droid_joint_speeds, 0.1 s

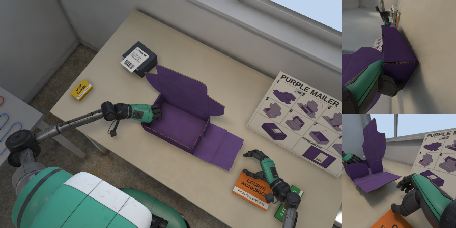R joints 17 69 -24 84 144 -49 -51, 495 -317 39, 1 69 -72, 87 35 35, 47, tips 15 16 124, 21 78 125, 4 78 125, -13 78 122, -27 80 109. L joints 35 57 -46 109 82 -27 -76, 531 126 26, 67 -15 -72, 0 98 -19, 4, tips 14 -38 123, 20 -56 125, 4 -58 124, -12 -60 121, -27 -62 109. Torso joints 240. Base. Camera 161 -154 1197, 31 17 -93, 45 -89 -1

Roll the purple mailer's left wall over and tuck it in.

[0.00, 0.00, 0.00, 0.00, 0.00, 0.00, 0.00, 0.50, 0.000, 0.000, 0.000, 0.000, 0.000, 0.000, 0.000, 0.000, 0.000, 0.000, 0.000, 0.000, 0.000, 0.000, 0.000, 0.00, 0.00, 0.00, 0.00, 0.00, 0.00, 0.00, 1.00, 0.000, 0.000, 0.000, 0.000, 0.000, 0.000, 0.000, 0.000, 0.000, 0.000, 0.000, 0.000, 0.000, 0.000, 0.000, 0.000, 0.000, 0.000, 0.00]
